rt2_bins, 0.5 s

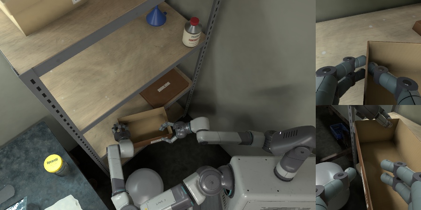R 434 430 703, -3 84 -54, 98 12 13, 38, tips 0 -28 146, 12 27 147, -12 27 147. L 497 686 657, 78 28 -56, 31 -95 -4, 0, tips 0 5 145, 12 -9 146, -12 -9 146. Camera -31 484 2018, 44 -2 -90, 1 -100 2

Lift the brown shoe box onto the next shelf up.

0 124 140 86 130 125 127 212 128 134 128 128 123 128 128 123 128 128 128 128 128 128 128 254 128 128 128 128 128 128 128 128 128
